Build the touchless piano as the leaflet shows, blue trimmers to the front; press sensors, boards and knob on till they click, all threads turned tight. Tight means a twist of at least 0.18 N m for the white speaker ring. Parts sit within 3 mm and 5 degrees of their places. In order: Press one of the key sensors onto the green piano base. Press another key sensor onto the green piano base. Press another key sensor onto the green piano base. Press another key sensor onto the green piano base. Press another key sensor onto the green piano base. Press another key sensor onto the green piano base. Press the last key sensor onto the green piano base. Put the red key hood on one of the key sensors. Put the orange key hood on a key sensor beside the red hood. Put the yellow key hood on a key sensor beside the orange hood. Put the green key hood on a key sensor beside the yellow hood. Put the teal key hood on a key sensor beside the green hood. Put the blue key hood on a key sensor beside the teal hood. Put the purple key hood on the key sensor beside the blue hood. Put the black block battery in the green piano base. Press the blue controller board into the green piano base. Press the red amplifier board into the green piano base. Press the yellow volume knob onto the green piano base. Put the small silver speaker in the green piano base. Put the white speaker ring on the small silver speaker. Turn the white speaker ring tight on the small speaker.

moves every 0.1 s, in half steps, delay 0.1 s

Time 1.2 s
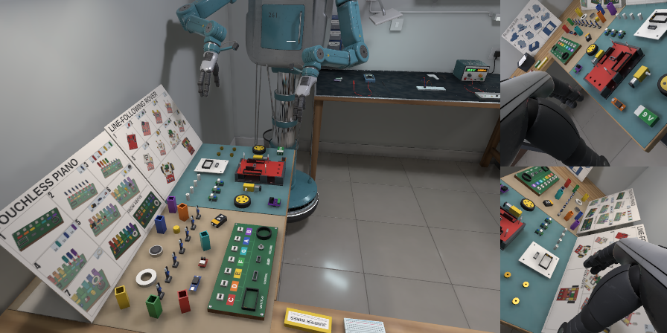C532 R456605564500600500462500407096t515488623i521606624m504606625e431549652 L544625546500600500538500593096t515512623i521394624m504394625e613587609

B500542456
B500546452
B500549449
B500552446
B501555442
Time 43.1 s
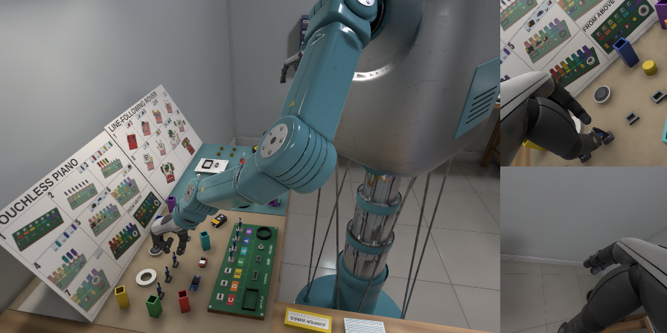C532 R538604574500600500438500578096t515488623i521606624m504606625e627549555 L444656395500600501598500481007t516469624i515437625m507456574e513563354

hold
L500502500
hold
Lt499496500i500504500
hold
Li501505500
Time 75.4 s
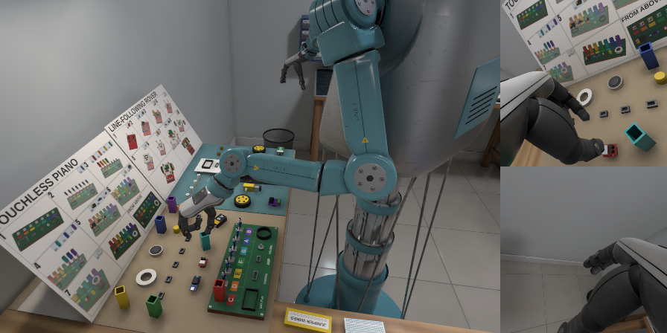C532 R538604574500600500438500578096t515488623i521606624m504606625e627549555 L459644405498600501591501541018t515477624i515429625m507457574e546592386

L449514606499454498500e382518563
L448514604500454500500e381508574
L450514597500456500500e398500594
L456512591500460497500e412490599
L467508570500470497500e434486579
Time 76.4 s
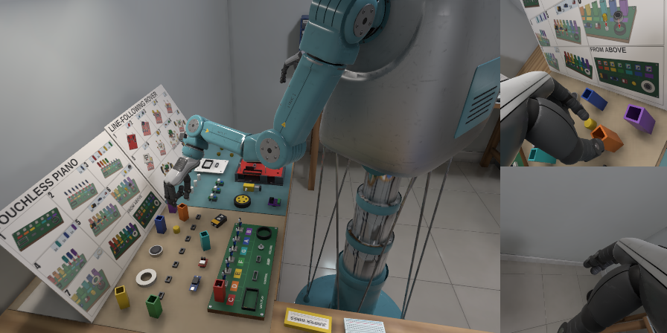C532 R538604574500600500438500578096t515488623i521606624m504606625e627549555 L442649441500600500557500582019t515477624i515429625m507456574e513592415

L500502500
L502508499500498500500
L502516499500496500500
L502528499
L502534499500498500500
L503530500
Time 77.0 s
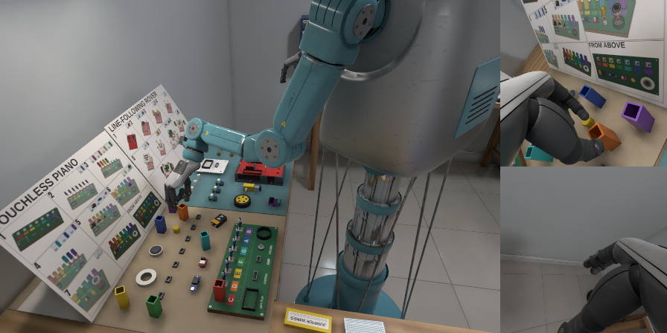C532 R538604574500600500438500578096t515488623i521606624m504606625e627549555 L442653440500600500556500583019t515477624i515429625m507456574e513591417

L500522500e490496497
hold
hold
hold
Lt500498500i500502500
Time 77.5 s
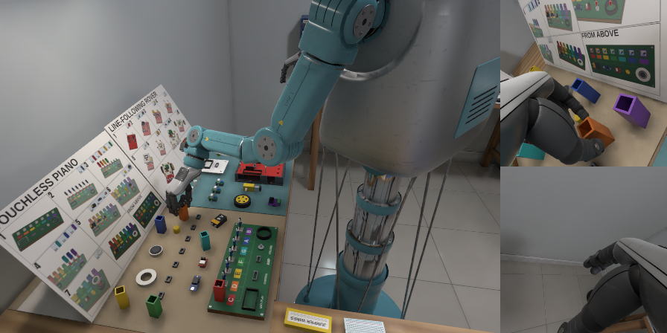C532 R538604574500600500438500578096t515488623i521606624m504606625e627549555 L442657440500600500556500583018t515476624i515430625m507456574e512591417

Lt500496500i500504500
Lt500496500i500504500
Lt500496500i500504500
Lt500496500i500504500
Li500504500
Lt500496500i500504500
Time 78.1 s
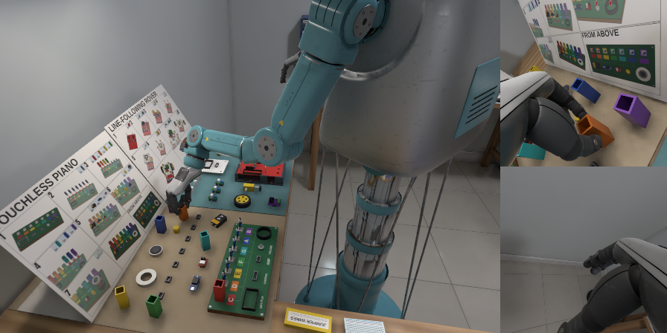C532 R538604574500600500438500578096t515488623i521606624m504606625e627549555 L442657440500600500556500583009t515470624i515436625m507456574e512591416

Lt500499500i500505500
Lt500498499i500503499
Lt500494498i501506498m500500497
Lt501489497i502509497
Lm500500497
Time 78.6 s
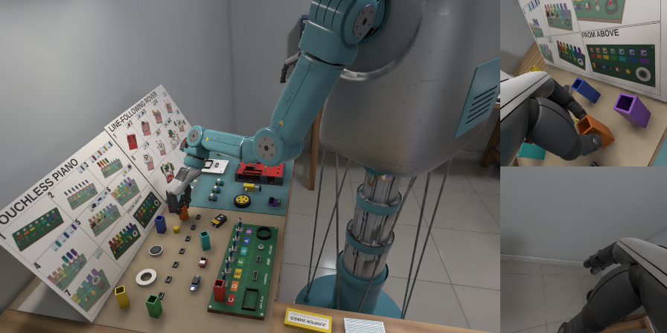C532 R538604574500600500438500578096t515488623i521606624m504606625e627549555 L442657440500600500556500583008t515470624i516438625m507456572e512591416

Lt501489497m500500497
Li501509497m500500497
Lm500500497
L500498500m500500497
L500484500
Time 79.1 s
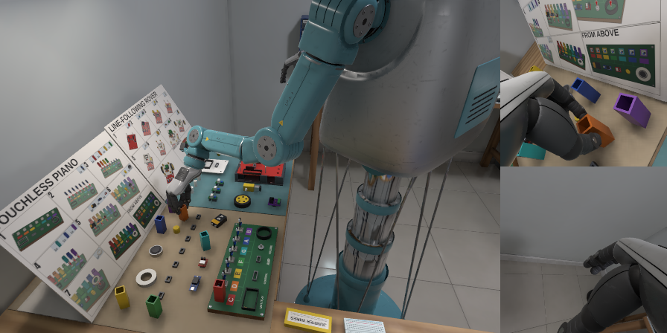C532 R538604574500600500438500578096t515488623i521606624m504606625e627549555 L442657440500600500556500583007t515469624i516438625m507456568e512591416

L502466496t501490498m500500497
L512442479500510500500
L525428456500520500500m500500497
L542444426500536500500
L552470403500552500500e562490346
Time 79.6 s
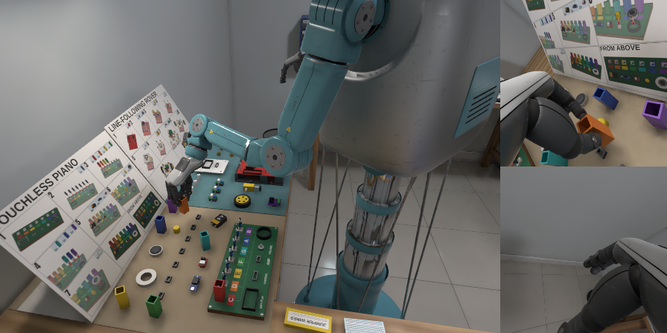C532 R538605574500600500438500578096t515488623i521606624m504606625e627549555 L447643432499600500567500574007t515469624i516438625m507456564e519593401

L560486393499558498500e567466332
L560490393499558498500e567442337
L561490394500556500500e566420345
L561490394500556500500
L560492393500556500500
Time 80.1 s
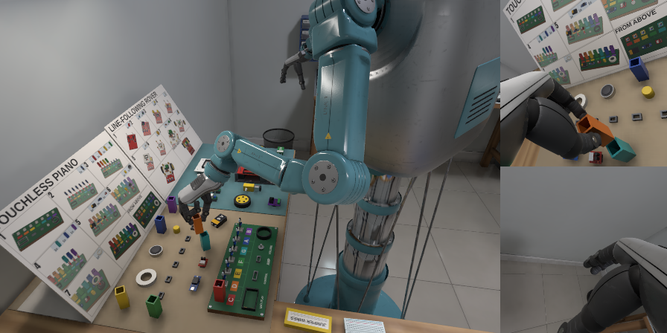C532 R538605574500600500438500578096t515488623i521606624m504606625e627550555 L463640403499600500595501530007t515469624i516438625m507456563e537576359

L559492396502554499500
L551496414500546497500e540394430
L540498433499540498500e534422459
L534500442500536500500e551456484
L527502450501528502500e558484501
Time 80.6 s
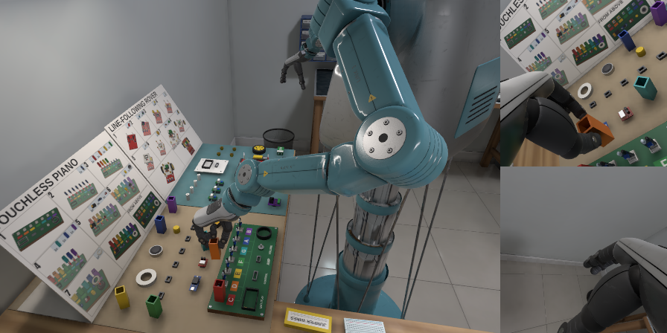C532 R538604574500600500438500578096t515488623i521606624m504606625e627549555 L475639382501600500599499489007t515469624i516438625m507456563e549552343

L520510460501514502500e546500508
L512510476e523504508
L504506489e508502504
Le501502502
hold
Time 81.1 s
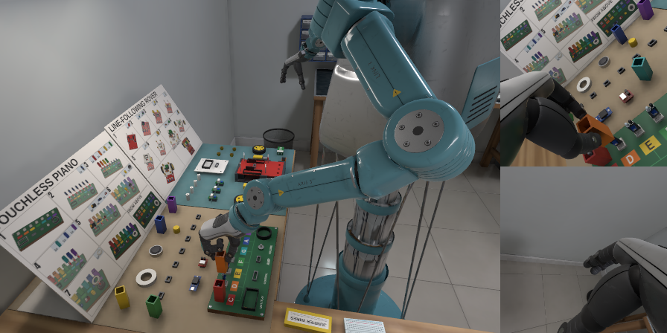C532 R538605574500600500438500578096t515488623i521606624m504606625e627549555 L478640376500600500598500483007t515469624i516438625m507456563e555552344

hold
L503500500500500503500
L504502499500498507500
L504510499500496507500
L503518500
L501528502
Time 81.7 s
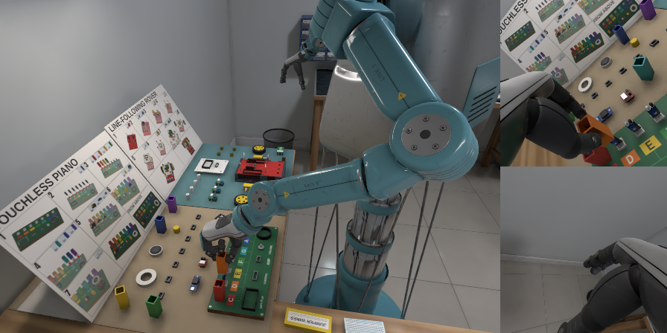C532 R538604574500600500438500578096t515488623i521606624m504606625e627550555 L478642376496600500599504484007t515469624i516438625m507456563e559556347

L500536500
L500540500
L500540500
L500534500
L500526500
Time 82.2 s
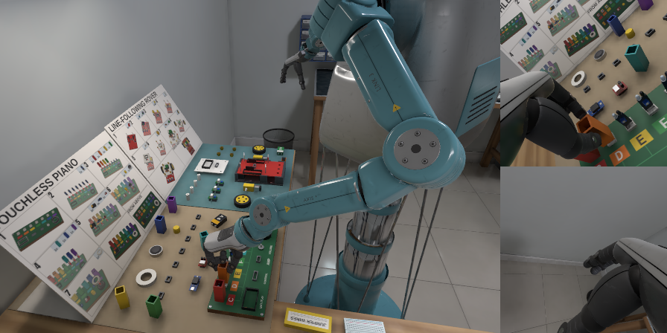C532 R538604574500600500438500578096t515488623i521606624m504606625e627550555 L478651376496600500599504484007t515469624i516438625m507456563e558562350

L500516500
L500506500
hold
Lt502490497i501509498m500499499
Li501508498
Lt501495499i500504499
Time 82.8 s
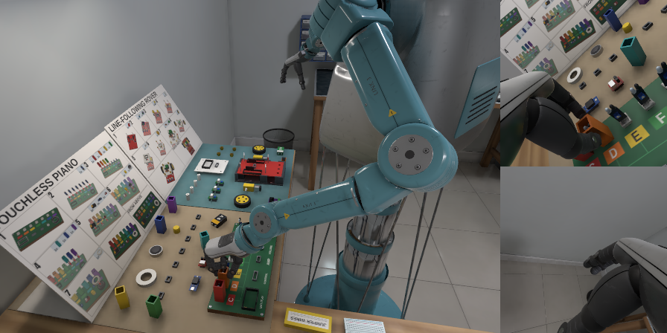C532 R538604574500600500438500578096t515488623i521606624m504606625e627550555 L478654376496600500599504484008t515469624i515437625m507455562e557563351

L500500500t500501500i500500499m500501501
L500498500i500499500
Lt500502500i500499500
L500498500t500502500i500498500
Lt500503500i500497500
L500484500t500506500i500494500m500500502
L500466500m500500506
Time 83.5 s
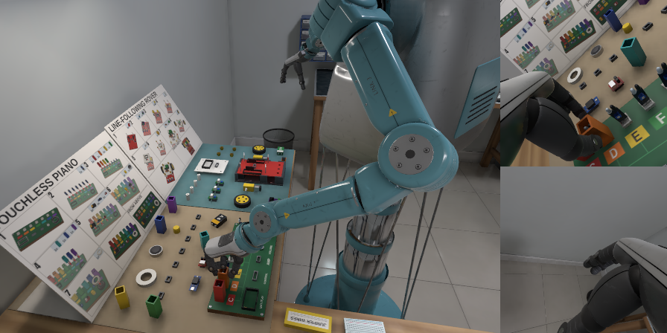C532 R538604574500600500438500578096t515488623i521606624m504606625e627550555 L478653376496600500599504484013t515473624i515434625m507456563e558562350

L492440499500498500500
L476418495500494500500m499500506
L444436489502486499500m499500506
L407482482500476497500m500500502
L382516479500470497500m500500502
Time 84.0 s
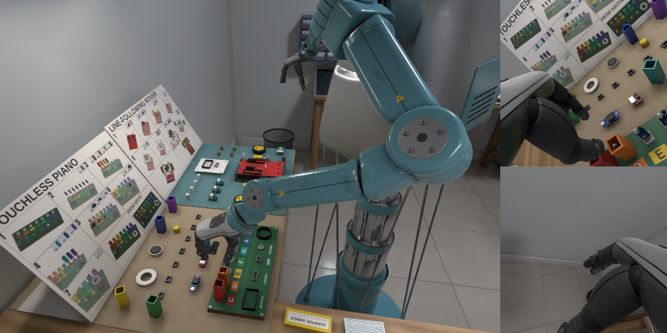C532 R538604574500600500438500578096t515488623i521606624m504606625e627550555 L470639375496600501600504492019t515477624i515429625m506457573e552558346

L376526478500468497500m500500502
L376526478499466498500m500500502
L379526478499466498500e395546544
L382526479499468498500
L383526478499470498500
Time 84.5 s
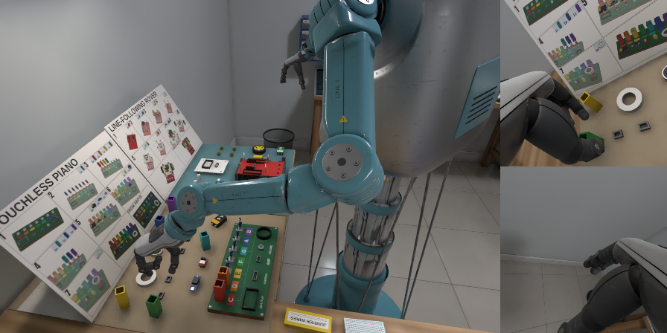C532 R538604574500600500438500578096t515488623i521606624m504606625e627549555 L438645369499600500598501521019t515477624i515429625m506457574e524571356

L406520481499474498500
L436512488499482498500
L465508494498490501500
hold
hold
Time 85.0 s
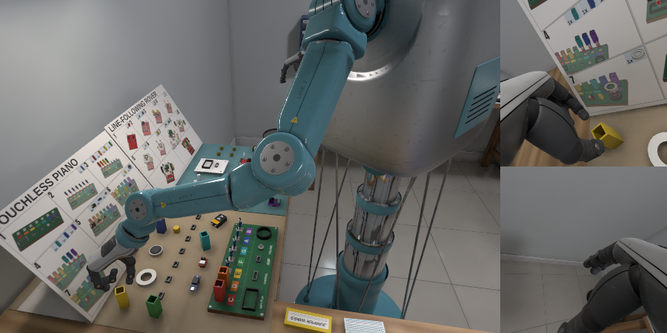C532 R538604574500600500438500578096t515488623i521606624m504606625e627549555 L420649366500600500593499538019t515477624i515429625m506457574e509574365

hold
hold
L500508500
L501516502500498500500
L503528500
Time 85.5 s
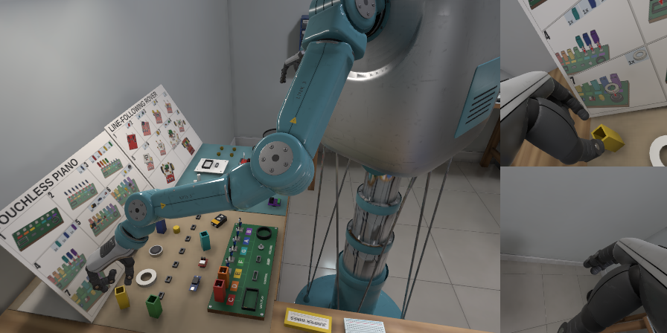C532 R538604574500600500438500578096t515488623i521606624m504606625e627549555 L420650366500600500593500538019t515477624i515429625m506457574e509574366

L503534500
L501530502
L500520500
L500510500
L500504500
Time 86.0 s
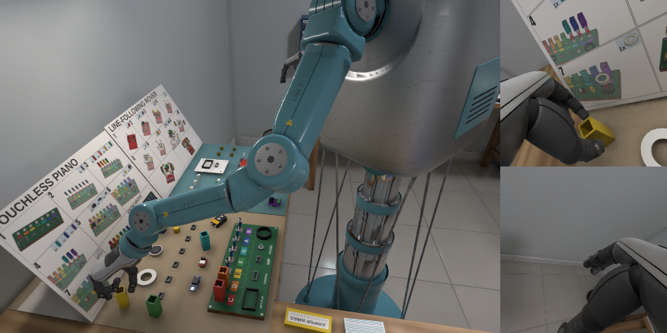C532 R538604574500600500438500578096t515488623i521606624m504606625e627549555 L420657366500600500592500538019t515477624i515429625m506457574e508576370

hold
Lt500497500i500501500
Lt500495500i500504500
Lt500495500
Lt500496500i500504500
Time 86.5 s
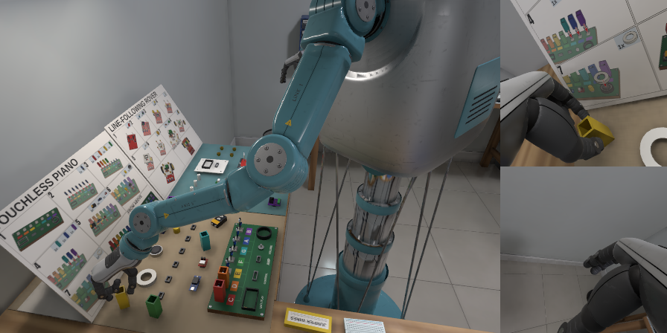C532 R538604574500600500438500578096t515488623i521606624m504606625e627549555 L420657366500600500592500538014t515473624i515432625m506457574e508577370

Lt500496500i500504500
Lt500496500i500504500
Lt500496500i500504500
Lt500501500i500502500
Lt500497499i500503499m500500499
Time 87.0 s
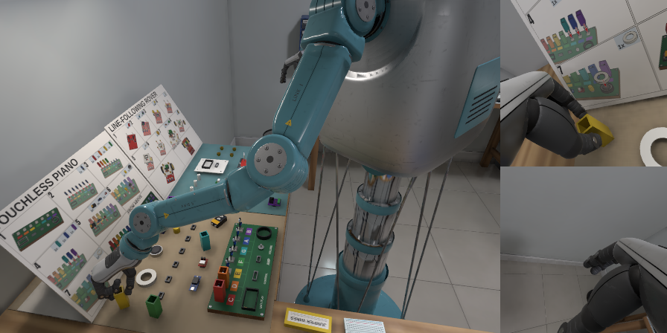C532 R538604574500600500438500578096t515488623i521606624m504606625e627549555 L420657366500600500592500538008t515470625i515436626m506457574e508576370

Lt501492498i501507498m500500497
Lt501489497i501509497
Lm500500497
Li501509497m500500497
Lt501490497m500500497
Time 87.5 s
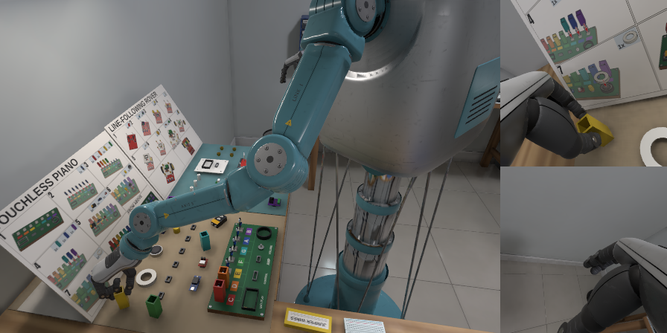C532 R538604574500600500438500578096t515488623i521606624m504606625e627549555 L420657366500600500592500538006t515468624i515437625m507456570e508577370

Lm500500497
L500498500m500500497
L504486502
L514472505500502500500m500500497
L546466515500512500500
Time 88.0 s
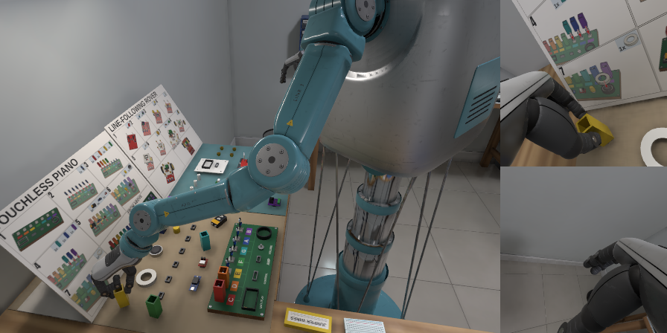C532 R538605574500600500438500578096t515488623i521606624m504606625e627549555 L421654366500600500593500538006t515468624i515437625m507456566e510576368

L579466526500522500500
L601466534500528500500t500491498m500499498
L608468537502532499500e594466442
L612468539502532499500e588458447
L612468539502532499500
